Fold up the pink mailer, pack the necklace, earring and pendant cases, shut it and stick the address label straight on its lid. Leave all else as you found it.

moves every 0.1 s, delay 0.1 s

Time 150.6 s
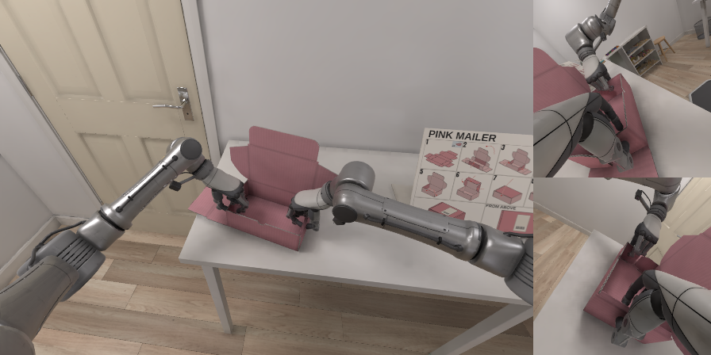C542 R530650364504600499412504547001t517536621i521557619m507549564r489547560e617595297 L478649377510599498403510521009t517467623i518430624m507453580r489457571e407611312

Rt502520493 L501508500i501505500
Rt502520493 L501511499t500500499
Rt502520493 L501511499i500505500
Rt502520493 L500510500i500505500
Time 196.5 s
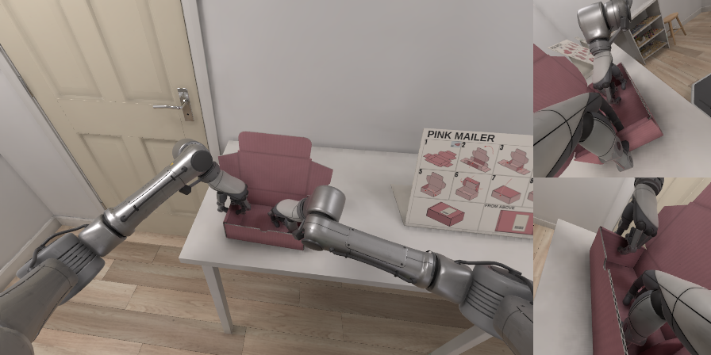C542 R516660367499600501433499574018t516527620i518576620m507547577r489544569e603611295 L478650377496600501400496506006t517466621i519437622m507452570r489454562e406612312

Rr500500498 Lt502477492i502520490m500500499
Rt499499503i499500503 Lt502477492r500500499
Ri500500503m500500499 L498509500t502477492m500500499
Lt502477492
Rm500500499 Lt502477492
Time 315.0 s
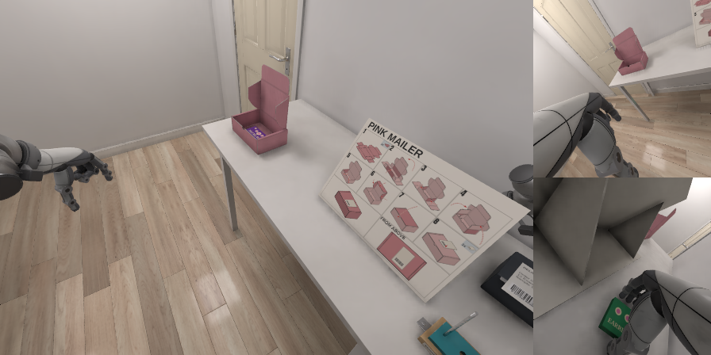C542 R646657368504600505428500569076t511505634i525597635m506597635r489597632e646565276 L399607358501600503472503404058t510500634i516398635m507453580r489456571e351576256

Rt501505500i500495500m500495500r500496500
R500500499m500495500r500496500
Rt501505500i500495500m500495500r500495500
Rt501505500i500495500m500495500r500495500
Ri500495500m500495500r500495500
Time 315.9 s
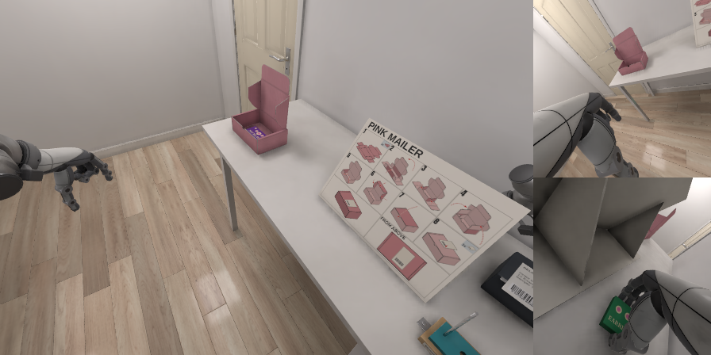C542 R646657368504600505428499569058t513514634i525590635m506586635r489586632e646565276 L399607358501600503472503404058t510500634i516398635m507453580r489456571e351576256

Ri500495500r500499500
Ri500495500
Ri500495500r500501500
Ri500495500
Ri500495500
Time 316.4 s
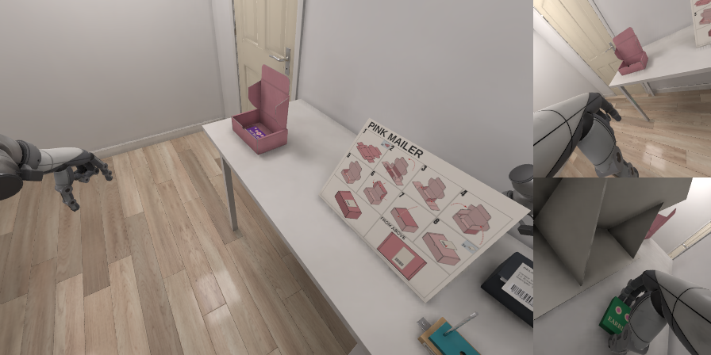C542 R646657368504600505428499569057t512513634i525586635m507586635r489585632e646565276 L399607358501600503472503404058t510500634i516398635m507453580r489456571e351576256

Rt500502500i500499500r500499500
Rt500507500i499498500m500498500
Rt501512499i499495499m499497499r500498499
Rt501514499i499493499m499496499r500497499
Rt500513499i500492499
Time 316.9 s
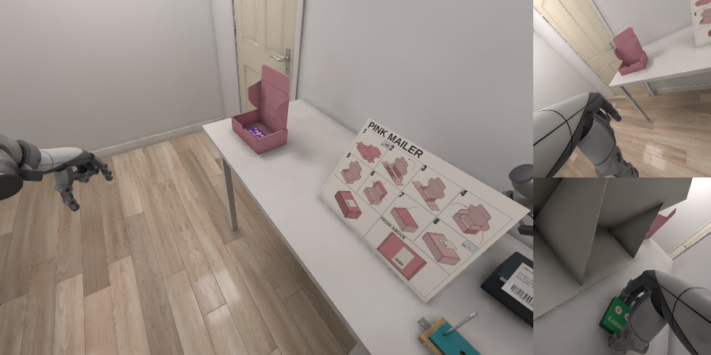C542 R646657368504600505428499569055t513514634i525585635m507585635r489585632e646565276 L399607358501600503472503404058t510500634i516398635m507453580r489456571e351576256

Rt500513499i500491500m500495500r500498500
Rt500513498i500491499
Rt500513498
Rt500513498m500496499
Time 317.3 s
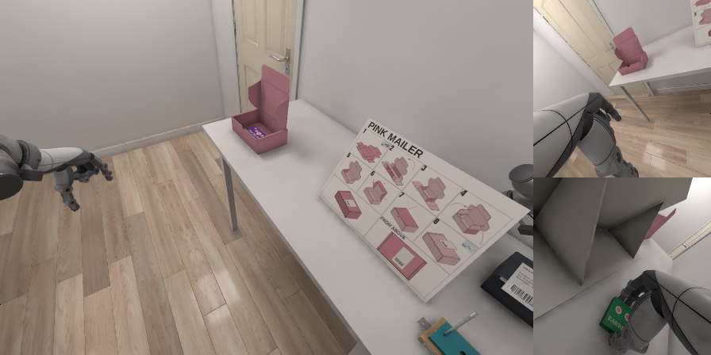C542 R646657368504600505428500569053t513515634i525584635m506584636r489584631e646565276 L399607358501600503472503404058t510500634i516398635m507453580r489456571e351576256

Rt500513499
R500493498t500513499
R500481498t500513498
R501468491t500514498r500498500
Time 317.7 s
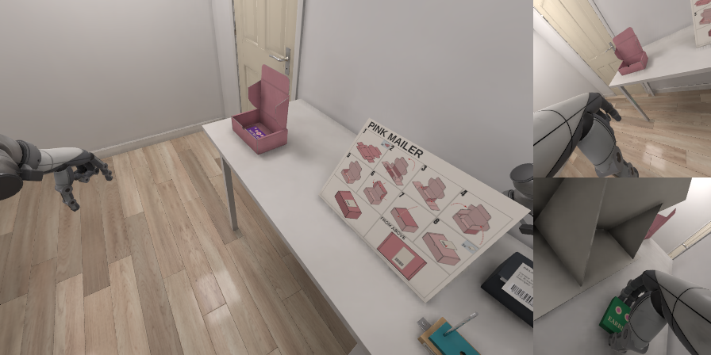C542 R646654367505600505428500569053t513515634i525584635m506584635r489584631e646562274 L399607358501600503472503404058t510500634i516398635m507453580r489456571e351576255

R504460475t500514498
R506459460t500514498
R509461451t500514498e516463455
R511465447t500514498e512464453
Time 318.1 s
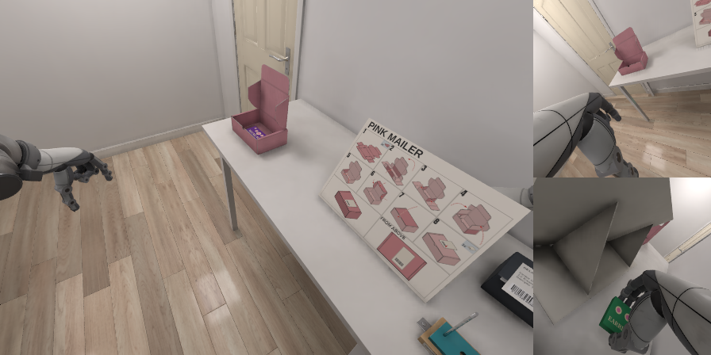C542 R648639355505600505428500570053t513515634i525584635m506584635r489584632e652552263 L399607358501600503472503404058t510500634i516398635m507453580r489456571e351576255

R510469446t499514498
R508473444t499514498
R505475442t499514498
R499476441t499514498
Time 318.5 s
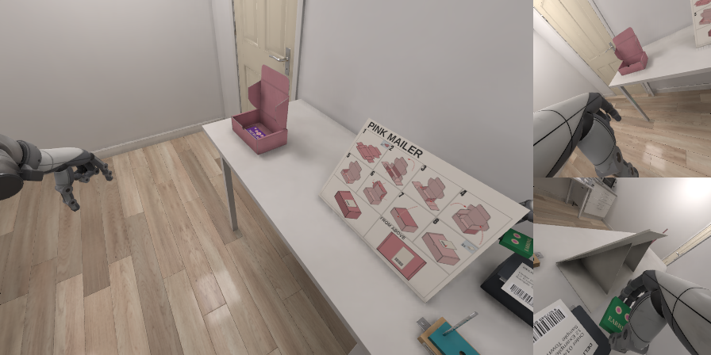C542 R652626331505600505428500570053t513515634i525584635m506584635r489584632e656536240 L399607358501600503472503404058t510500634i516398635m507453580r489456571e351576256

R493476442t499514498
R484473446t499514498
R475468453t499513498
R472469464t499513498
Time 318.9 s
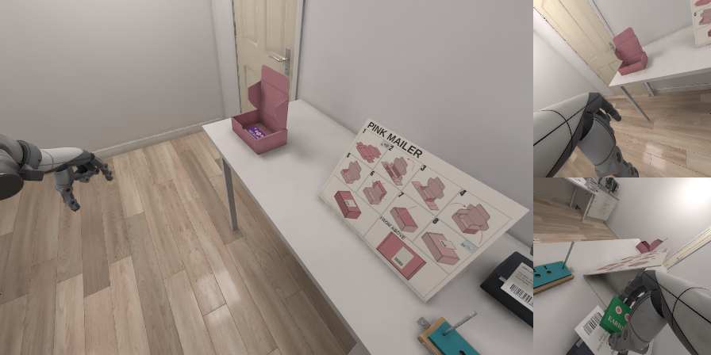C542 R647615308505600506428500570053t513515634i525584635m506584635r489584632e652522219 L399607358501600503472503404058t510500634i516398635m507453580r489456571e351576256

R475475476t499514498
R483484486t499514499e492492483
R493493494t499514499e498501492
Rt499514498e500501499
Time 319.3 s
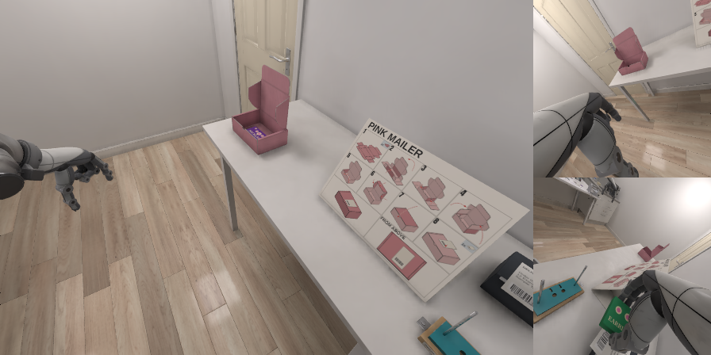C542 R638606299505600505428500570053t513515634i525584635m506584635r489584632e647513206 L399607359501600503472503404058t510500634i516398635m507453580r489456571e352576257

Rt499514498
Rt499514498
R499499499t499514498r500497500
Rt498514498
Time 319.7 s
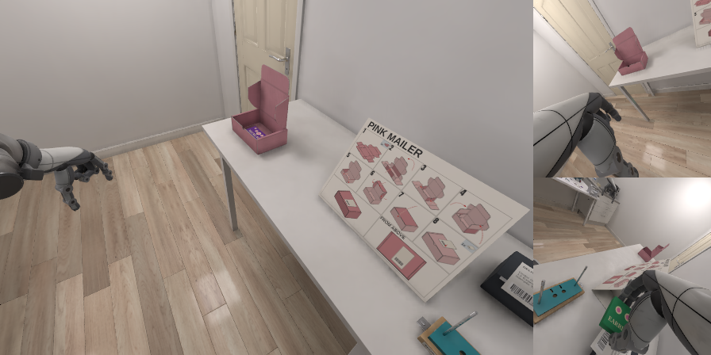C542 R638606299505600505428500569053t513515634i525584635m506584635r489584632e646513206 L399607358501600503472503404058t510500634i516398635m507453580r489456571e351576256

Rt498514498
R499499499t498514498
Rt498514498
Rt498514498r500497499
Rt498514498m501497499
Rt498514498
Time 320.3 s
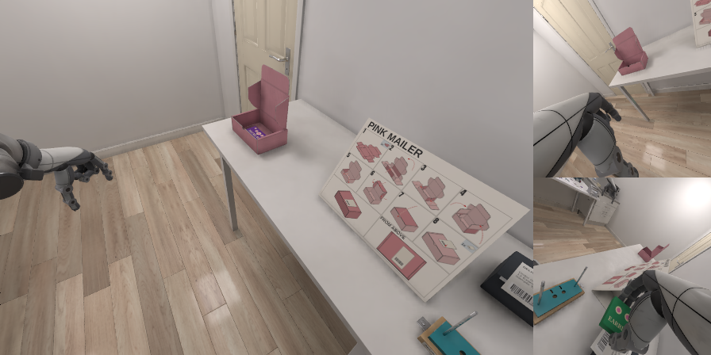C542 R637605299505600505428500569053t513515634i525584635m506584635r489583632e646513206 L399607358501600503472503404058t510500634i516398635m507453580r489456571e351576256

Rt498514498r500498500
Rt498514499 B501503499
Rt498514499 B502507496
R499499499t498514499 B503512492
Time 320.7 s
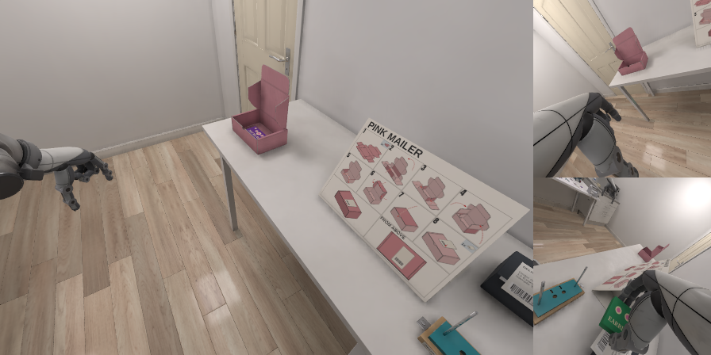C542 R637606299504600505428500569053t513515634i525584635m507584635r489584632e646513206 L399607358501600503472503404058t510500634i516398635m507453580r489456571e351576257

Rt498514498 B505517490
Rt498514498 B507522487
Rt498514498 B508527484
Rt498514498 B509532481
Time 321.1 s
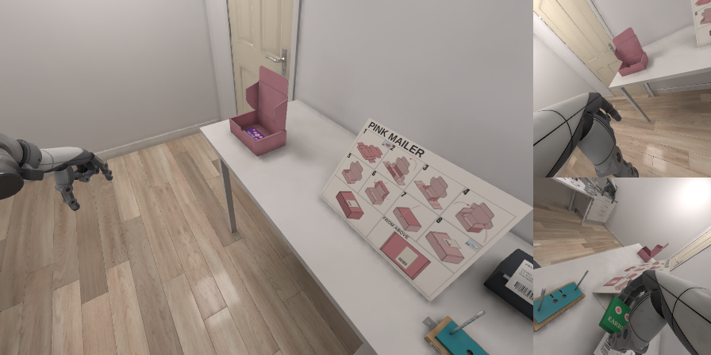C542 R637606299504600505428500569053t513515634i525584635m507584635r489584632e644513206 L399607359501600503472503404058t510500634i516398635m507453580r489456571e350576258

Rt498514498 B511536479
Rt498514498 B513539476
Rt498514498 B514544473
Rt498514498 B515548471
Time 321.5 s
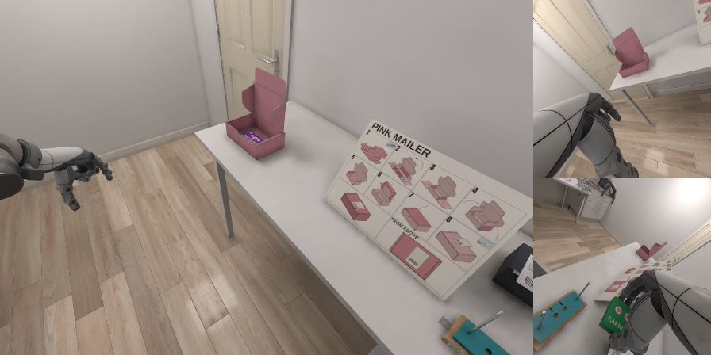C542 R637606299505600505428500569053t513515634i525584635m507584635r489584632e646513206 L399607359501600503472503404058t510500634i516398635m507453580r489456571e351576257

Rt498514498 B516551469
Rt498514498 B517554467
Rt498514498 B518558465
Rt498514498 B520561464
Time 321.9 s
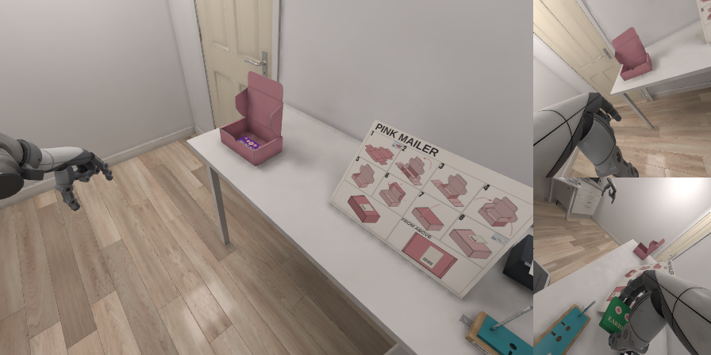C542 R637606299504600505428500569053t513515634i525584635m507584635r489584632e646513206 L399607359501600503472503404058t510500634i516398635m507453580r489456571e351576257

Rt498514498 B521563462
Rt498514498 B521564461
Rt498514498 B521566460
Rt498514498 B522567460
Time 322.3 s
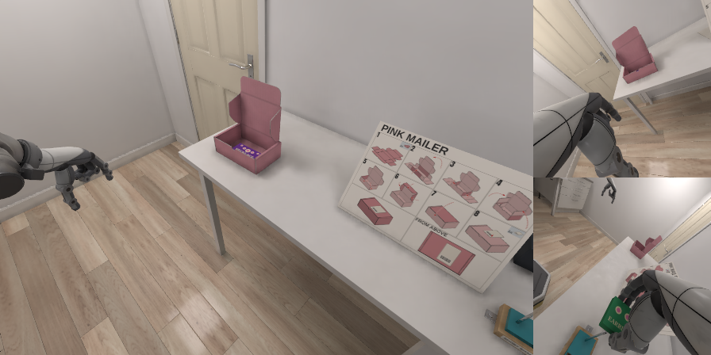C542 R638606299505600505428500569053t513515634i525584635m507584635r489584632e646513206 L399607359501600503472503404058t510500634i516398635m507453580r489456571e351576257

Rt498514498 B522569459
Rt498514498 B523569458
Rt498514498 B523570458
Rt498514498 B523570458
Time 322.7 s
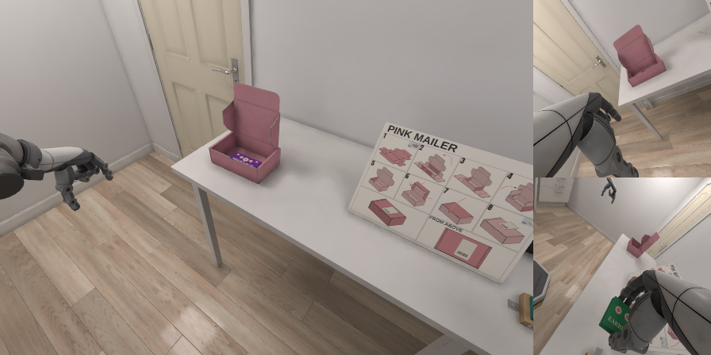C542 R638605299505600505428500569053t513515634i525584635m507584635r489584632e646513206 L399607359501600503472503404058t510500634i516398635m507453580r489456571e351576257

Rt498514498 B522569458
Rt498514499i499493500m499497500 B523569458
Rt498514499 B522568459
Rt498514498 B522566460
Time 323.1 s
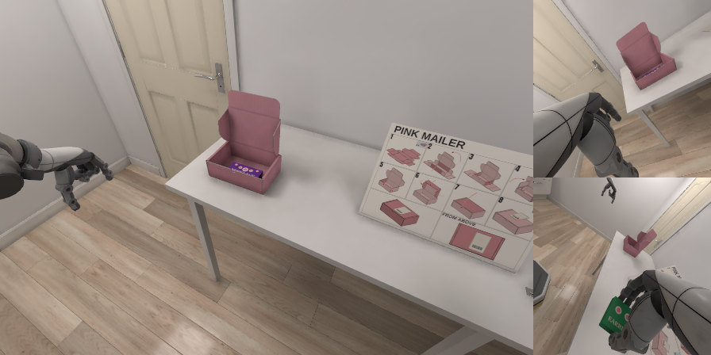C542 R638605299505600505428500569053t513515634i525584635m507584635r489584632e646513206 L399607359501600503472503404058t510500634i516398635m507453580r489456571e351576257

Rt498513498i499492499 B521564461
Rt497513498 B520562462
Rt497513498 B519560464
Rt497514498 B518557466
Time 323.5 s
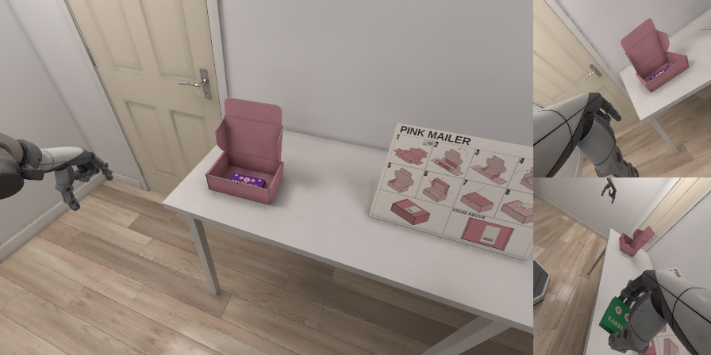C542 R638605299505600505428500569053t513515634i525584636m507584636r489584632e647513206 L399607359501600503472503404058t510500634i516398635m507453580r489456571e352576256

Rt497514498 B517554467
Rt497514498 B516551469
Rt497514498 B515547472
Rt497514498 B514543474
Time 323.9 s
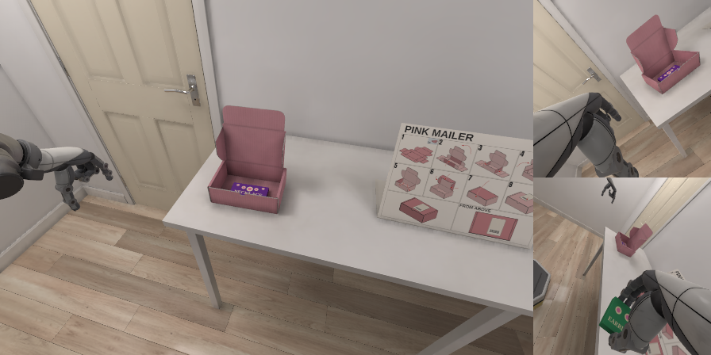C542 R638605299505600505428500569053t513515634i525584636m507584636r489584632e647513206 L399607358501600503472503404058t510500634i516398635m507453580r489456571e352576256

Rt497514498 B512539476
Rt497514498 B511535479
Rt497514498 B509531482
Rt497514498 B508526484
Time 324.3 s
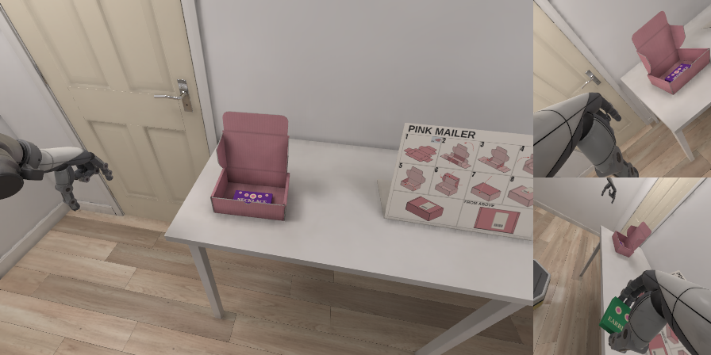C542 R638605298505600505428500569053t513515634i525584636m507584636r489584632e647513205 L399607358501600503472503404058t510500634i516398635m507453580r489456571e352576256

Rt497514498 B506521487
Rt496514498 B505517490
Rt496514498 B504512493
Rt496514498 B502506496
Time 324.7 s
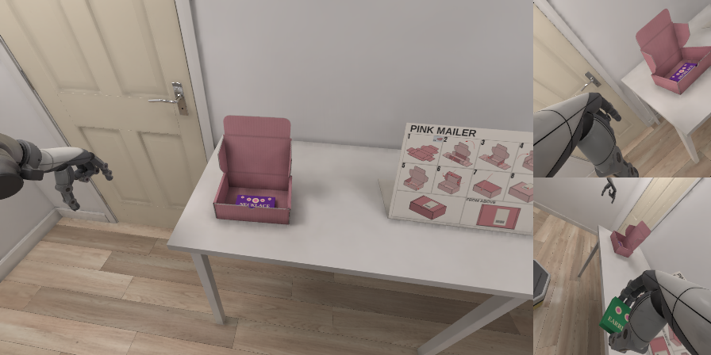C542 R638605298505600505428500569053t513515634i525584636m507584636r489584632e647513205 L399607358501600503472503404058t510500634i516398635m507453580r489456571e352576256

Rt496514498
Rt496514498
Rt496514498
Rt496514498
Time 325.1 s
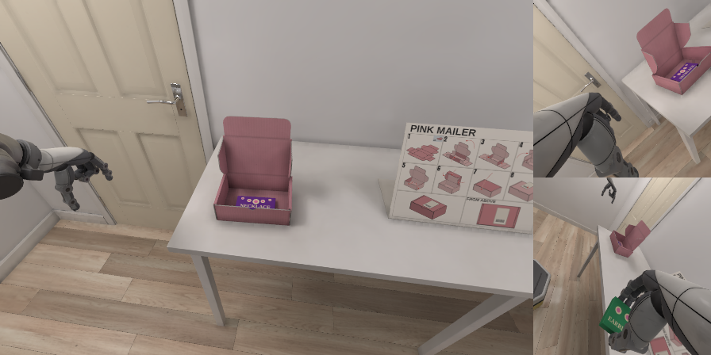C542 R638605298505600505428500569053t513515634i525584636m507584636r489584632e646513205 L399607358501600503472503404058t510500634i516398635m507453580r489456571e351576256

Rt496514498
Rt496514498
Rt496514498
Rt496514498
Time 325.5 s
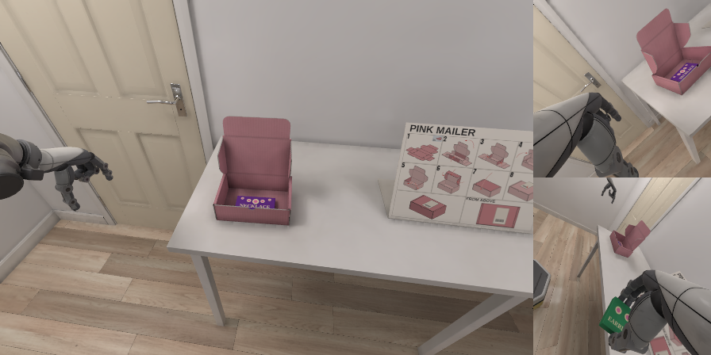C542 R638605299505600505428500569053t513515634i525584636m507584636r489584632e646513206 L399607358501600503472503404058t510500634i516398635m507453580r489456571e351576256

Rt496514498
Rt495514498
R496500503500501500500t495514498
R488501512500502500500t495514498
R479504522500505500500t495514498
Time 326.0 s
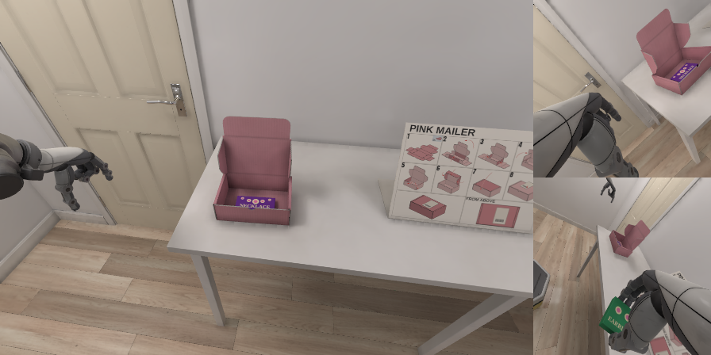C542 R635606301505600504429500571053t513515634i525584636m507584636r489584632e647514208 L399607358501600503472503404058t510500634i516398635m507453580r489456571e351576257

R469506534500507499500t495514498
R461508541500508500500t495514498
R457508544501509500500t495514498
R457507544502509500500t495514498i500493499m501497499
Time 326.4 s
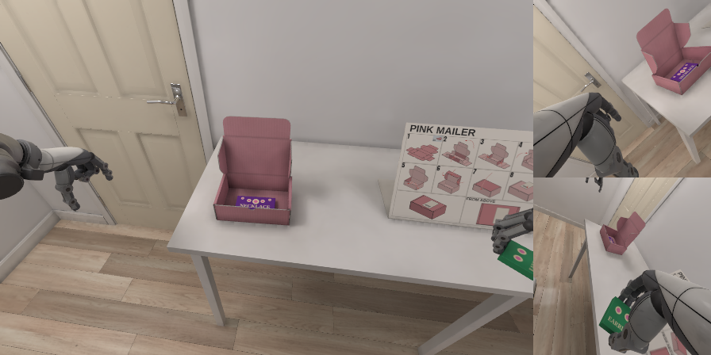C542 R623609315505600502437502577053t513515634i525584636m507584636r489584632e651519217 L399607358501600503472503404058t510500634i516398635m507453580r489456571e351576256

R457507544502509500500t495514498
R458507545502509500500t495514498
R458507545502509500500t495514498
R456507540502510500500t495514498e498543553
